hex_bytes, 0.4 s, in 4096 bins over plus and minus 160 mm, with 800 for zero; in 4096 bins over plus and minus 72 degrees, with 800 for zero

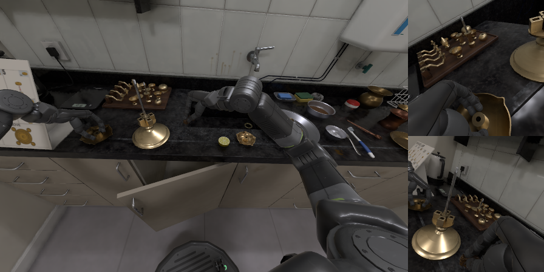R -40 313 388, -45 89 2, -58 -30 75, 0, tips 15 36 125, 24 46 124, 7 48 126, -10 42 58, -22 41 53. L -415 423 390, 26 96 -7, -26 0 -97, 29, tips 15 -24 124, 23 -69 126, 6 -69 125, -10 -40 66, -22 -39 59. Base. Head -21 38. Camera 445, 4 73 68, 100 -6 0

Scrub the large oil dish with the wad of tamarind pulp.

800800800800800800FFF800800800800800800800800800800800800800800800800800800800800800D048027B180180185E80080084C800800800800800800800800800800800800
